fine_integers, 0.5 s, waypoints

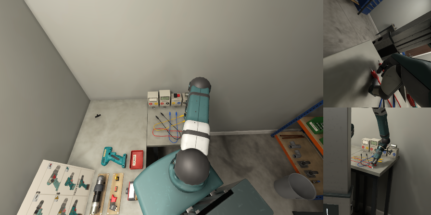R 344 -246 3, 6 29 -95, -94 35 5, 10, tips 18 29 107, 18 65 108, 6 43 74. Base. Camera 6 138 950, 53 -28 -80, -47 -88 0
34427,-24564,347,-16455,23932,3073,985,1793,2913,10662,1780,6456,10780,634,4340,7385,0,0,0

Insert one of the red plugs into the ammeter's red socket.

34419,-24546,-412,-16454,23929,3021,260,1762,3454,10597,1782,5948,10766,633,4342,7398,-5,0,6
